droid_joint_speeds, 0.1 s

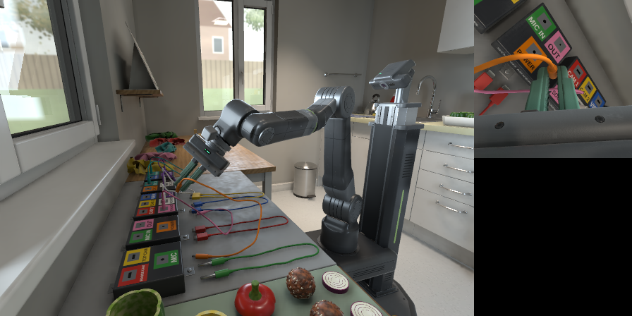R joints -24 25 66 -23 51 -27, 693 146 896, 69 -2 -72, 62 -49 61, 9. Torso joints 96. Base. Camera 712 714 1103, -27 -93 -25, -96 28 -2

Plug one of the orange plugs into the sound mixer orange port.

[0.10, 0.11, -0.18, 0.15, 0.08, 1.35, 1.00, 0.000, 0.000, 0.000, 0.00]
